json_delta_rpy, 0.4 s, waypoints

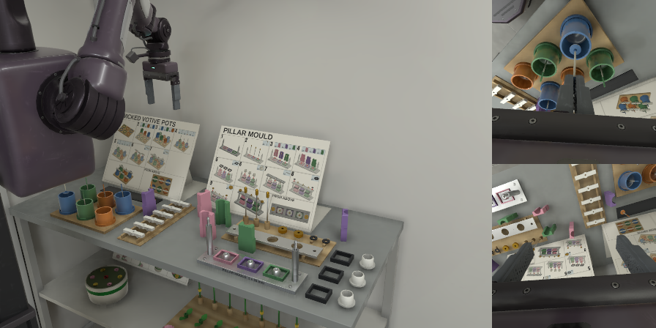R 472 85 421, 0 0 -100, 0 100 0, 110. L 291 452 168, 26 -17 -95, 55 83 0, 2. Base. Camera -325 -970 729, 69 63 -37, 67 -75 -3

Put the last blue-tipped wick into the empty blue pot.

{"right": {"position": {"x": 0.3, "y": -0.3, "z": 0.0}, "rotation": {"roll": 0.1, "pitch": -0.1, "yaw": 0.0}}, "left": {"position": {"x": -0.7, "y": 0.4, "z": -46.0}, "rotation": {"roll": 0.1, "pitch": 0.2, "yaw": 0.3}, "grip": 0.00}, "base": {"forward": 0.0, "left": 0.2, "turn_left": 0.0}}
